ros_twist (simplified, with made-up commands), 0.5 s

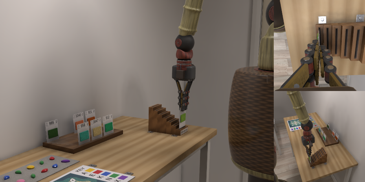R 473 -99 921, 0 0 -100, 99 13 0, 0. Camera -361 1386 1268, 58 -80 -16, -81 -59 1

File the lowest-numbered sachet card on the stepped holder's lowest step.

twist: {linear: {x: -0.001, y: -0.001, z: -0.036}, angular: {x: 0.00, y: 0.01, z: 0.00}}
gripper: {position: 0.015}
